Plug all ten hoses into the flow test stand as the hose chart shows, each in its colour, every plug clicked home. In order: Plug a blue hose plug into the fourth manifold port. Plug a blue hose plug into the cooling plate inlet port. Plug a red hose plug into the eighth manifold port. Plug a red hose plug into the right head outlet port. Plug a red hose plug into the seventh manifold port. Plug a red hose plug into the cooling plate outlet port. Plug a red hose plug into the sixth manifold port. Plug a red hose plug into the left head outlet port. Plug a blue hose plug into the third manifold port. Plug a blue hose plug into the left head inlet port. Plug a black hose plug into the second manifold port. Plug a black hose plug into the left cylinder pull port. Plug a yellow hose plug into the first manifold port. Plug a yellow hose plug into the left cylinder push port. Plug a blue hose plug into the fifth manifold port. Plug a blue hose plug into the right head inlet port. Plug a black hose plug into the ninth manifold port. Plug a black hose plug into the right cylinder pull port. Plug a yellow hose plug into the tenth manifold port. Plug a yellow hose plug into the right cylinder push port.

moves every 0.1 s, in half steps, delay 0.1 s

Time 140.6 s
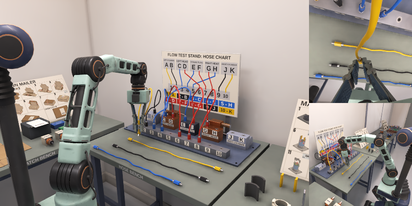C517 R472620547496599485596500473014e439537478

R441490616529522490500
R441490616530522488500e464512525
R446488618531524486500e459516529
R459490620533528482500
R489492621536534475500
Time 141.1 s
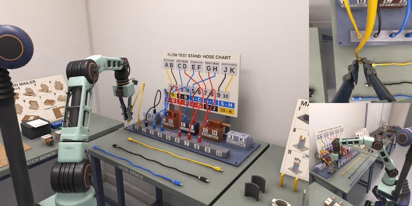C517 R455616582508599513586499449014e429543488

R520492620541538469500
R558496607543540465500
R583496590540538463500
R588498575531532468500
R579500562521524475500
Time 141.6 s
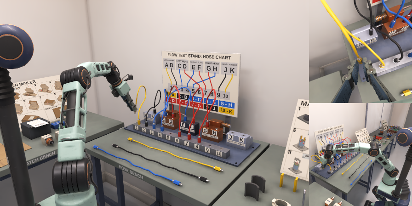C517 R467614610544583535563500422014e420554501

R564500546512514484500
R550500530507506490500
R528500516
hold
hold
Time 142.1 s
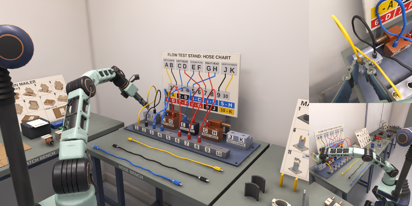C517 R479615619556575537555500416014e422562508

hold
R502506501
R502510501
R502514501
R500514500
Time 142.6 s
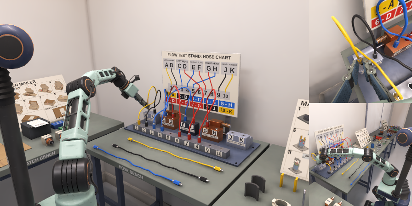C517 R480616620556574537555500416014e421562508

R500516500
R500518500
R500526500
R500538500
R500546500
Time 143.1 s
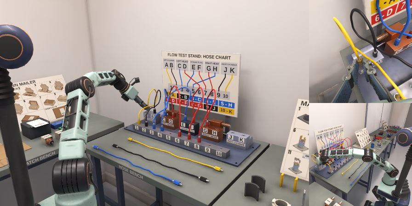C517 R480619620556574538555501417014e421562508

R498556499
R498558499
R500544500
R500524500
R500504500
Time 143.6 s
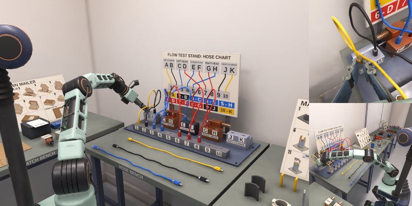C517 R480621620558571539555501417014e419562508

R500494500
R500488500
R500490500
R500494500
R500496500
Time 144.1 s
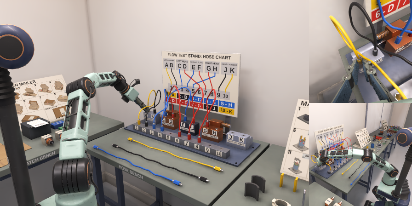C517 R480621620555575536555500416014e421563508

hold
hold
R500500500500500500500
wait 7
R500500500500500500510
R500500500500500500509
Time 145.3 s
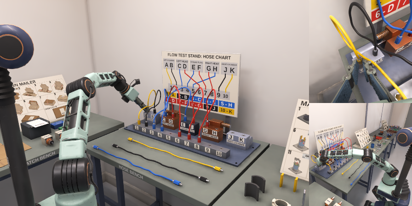C517 R480621620555575536555500416014e421563509

hold
hold
R497496496
R484478488501502498500
R465456475499504502500
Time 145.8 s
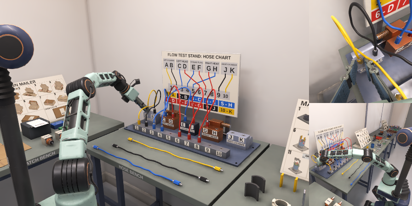C517 R479621619555575536555500416023e421563508

R445442456494508508500
R435440440490516515500
R425444429486524524500
R423452419484530534524
R424468409482540547500
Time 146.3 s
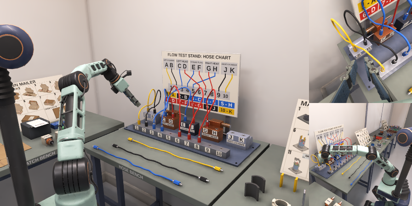C517 R462605604548584523542501409023e418554501

R426486403482548556500
R435504403483552563500
R443520406491552566500
R449530407497552567500
R450534405503552568500
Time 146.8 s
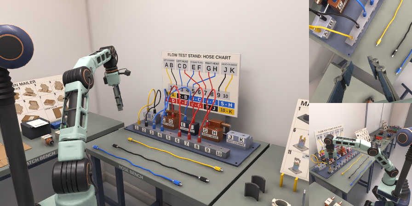C517 R444605579501600502498502400047e426544490

R452536406508548562500
R452534406514544555500
R449536407516542550500
R448540404519540549500
R452544415521536541500
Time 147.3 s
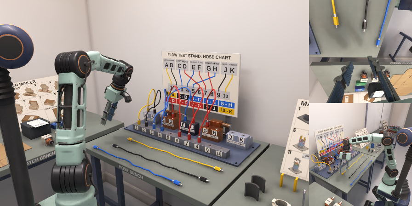C517 R431614553454586524455501411047e431528455

R462546431519530534500
R474548452515522525500
R489544477508514515500
R495532491504508506500
hold
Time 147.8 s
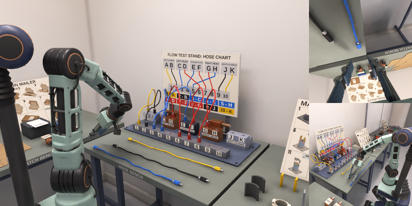C517 R424625540443568547436500423047e431526443

R501502498500500500500
hold
hold
R497518496500500500476
R495536496
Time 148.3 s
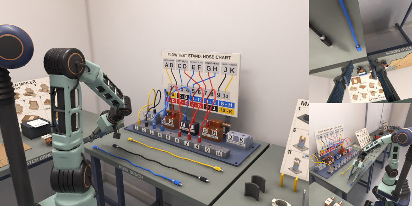C517 R424627540443567549435500424047e431527445

R497540496
R499534497
R501530498
R500522500
R500512500
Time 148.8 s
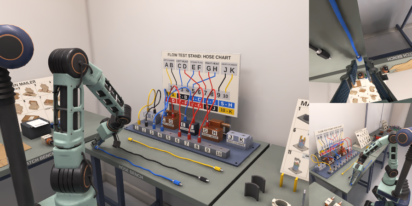C517 R423636539443567549435500424023e432527451

R500506500
hold
hold
R500500500500498500477
hold
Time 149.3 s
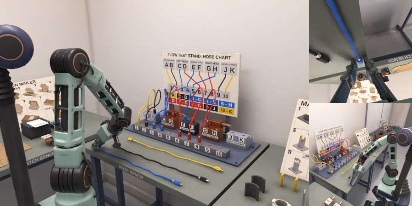C517 R423638539444567549435500424023e432528452

hold
hold
hold
hold
hold
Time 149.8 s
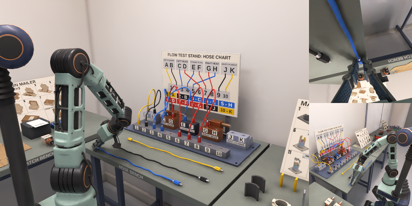C517 R423638539443567548436500423014e432528453

hold
R504470500494494493500
R513442502487486485500
R535432501479474470500
R557436501471462453500
R575444496468454441500
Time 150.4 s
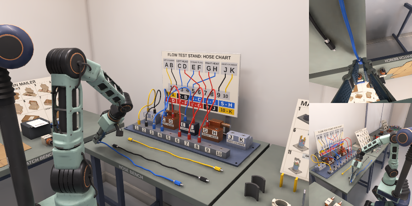C517 R428626539450581531448501415014e431527448

R582456495472450433500
R595462496479448428500
R602468500484448426500
R616474508491450430500
R627482518498454435500
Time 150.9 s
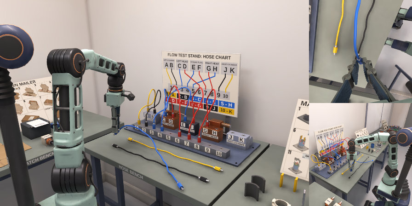C517 R451616538498600501489501401014e429528454

R631490527503462446500
R630496533504470458500
R627504536506474463500e498506523
R624508537507474466500e500506524
R608516534509476467500
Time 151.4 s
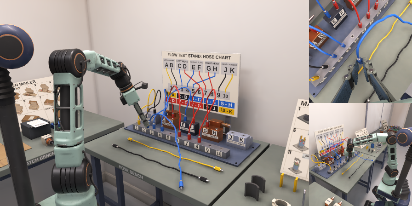C517 R489614546544589511525500403014e429529459

R595526528510478469500
R568532519509480476500
R542536513508484479500
R521528508506490487500
hold
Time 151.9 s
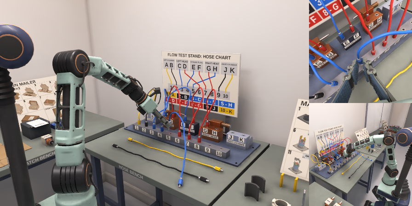C517 R509620552560576526540500408014e430530463

hold
hold
R499508497
R499512497
R499516497
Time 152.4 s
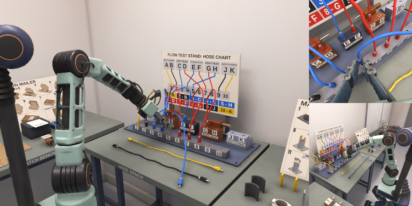C517 R509622552561574528541500409014e430530464

R499518497
R500518500
R500516500
R500524500
R500536500
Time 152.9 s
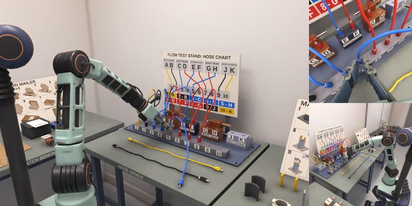C517 R509626552561574528542500409014e429531465

R500536500
R500538500
hold
R498528499
R498518499
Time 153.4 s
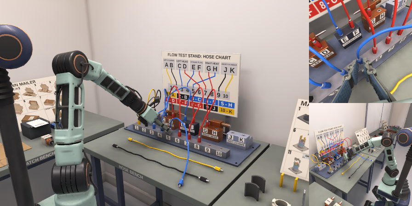C517 R509628552563572529541501409014e428532468

R498506499
R498498499
R498492499
R498494499
R498500499
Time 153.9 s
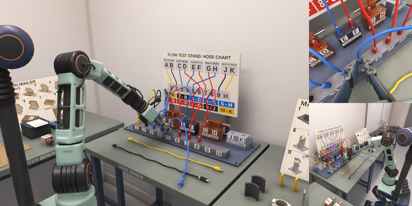C517 R509628552561574528541500409014e429532466

hold
hold
R498500499499500502510
R498500499500500500508
hold
